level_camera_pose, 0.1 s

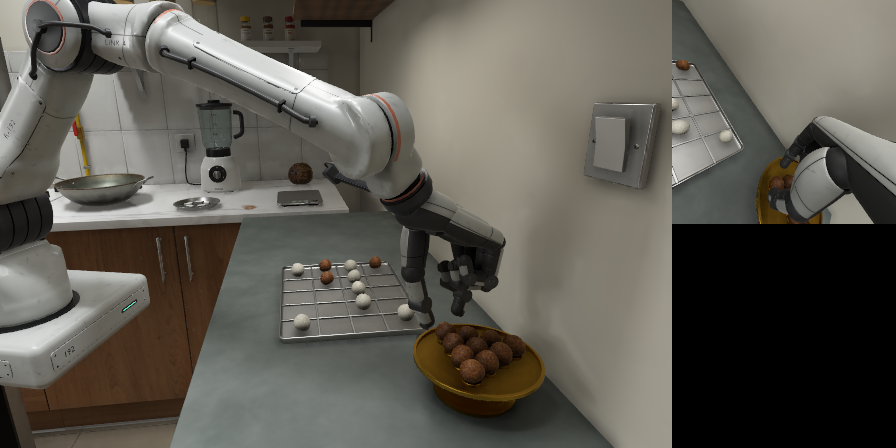R 151 299 558, 4 100 -5, 86 -1 50, 21, tips 21 36 177, 21 96 178, 9 61 100, -14 57 91, -30 55 80. Base. Camera 397, 0 29 96, 100 2 0
R538575390504600495586499550021t500500500i500500500m500500500r500500500l500500500 B500500500

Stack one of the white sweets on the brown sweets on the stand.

R535574400503600497591499541022m499501502r500500502l501499503
